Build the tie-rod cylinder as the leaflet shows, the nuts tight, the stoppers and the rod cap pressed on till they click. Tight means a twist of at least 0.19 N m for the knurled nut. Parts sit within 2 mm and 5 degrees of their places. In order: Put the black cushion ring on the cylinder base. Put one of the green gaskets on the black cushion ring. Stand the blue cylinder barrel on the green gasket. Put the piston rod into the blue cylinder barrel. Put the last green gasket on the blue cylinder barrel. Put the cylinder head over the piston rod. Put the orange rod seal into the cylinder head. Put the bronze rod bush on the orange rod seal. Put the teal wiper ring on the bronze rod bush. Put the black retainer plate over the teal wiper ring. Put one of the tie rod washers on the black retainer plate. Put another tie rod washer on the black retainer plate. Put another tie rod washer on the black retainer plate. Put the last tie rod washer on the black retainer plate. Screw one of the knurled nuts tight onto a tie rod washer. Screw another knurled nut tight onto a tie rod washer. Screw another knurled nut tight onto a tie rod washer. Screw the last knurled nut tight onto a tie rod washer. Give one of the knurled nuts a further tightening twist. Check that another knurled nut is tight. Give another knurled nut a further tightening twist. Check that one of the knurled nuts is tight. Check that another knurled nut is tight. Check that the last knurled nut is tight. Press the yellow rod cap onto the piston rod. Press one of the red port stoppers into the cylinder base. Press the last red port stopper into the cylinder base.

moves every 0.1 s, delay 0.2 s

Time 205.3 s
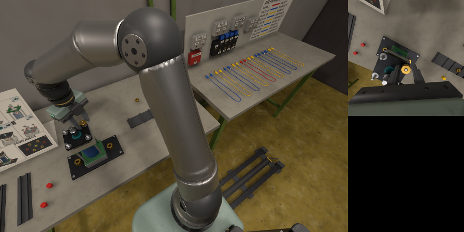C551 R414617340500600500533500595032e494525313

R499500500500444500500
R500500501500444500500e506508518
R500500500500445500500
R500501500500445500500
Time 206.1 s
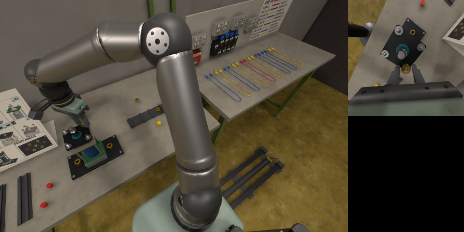C551 R413617340500600500402500521032e499531327

R500500500500445500500
R500500500500449500468e505517521
R500500500500468500500
hold
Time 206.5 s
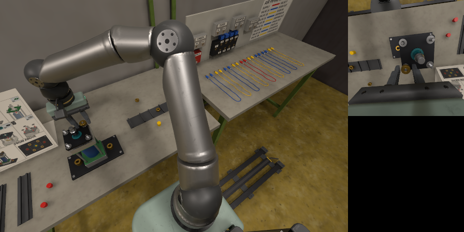C551 R413617340500600500420500440032e501538336

hold
R500501500500504500500
R500501500500523500500
R500501500500545500500
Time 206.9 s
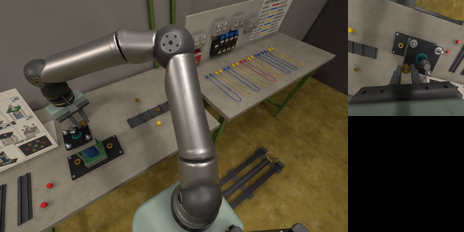C551 R413617340500600500440500420023e502541339

R500501500500554500500
R500501500500555500500
R500501500500555500500e495487480
R500501500501555500500
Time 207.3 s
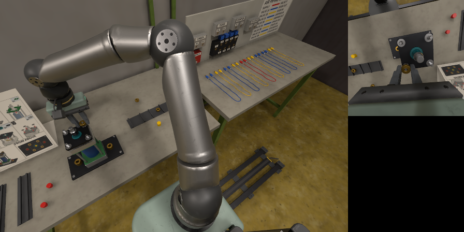C551 R413617340500600500407500464023e501536333

R500501500501556500500
R500501500500556500500
R500501500500555500500
R500501500500555500500e495494486
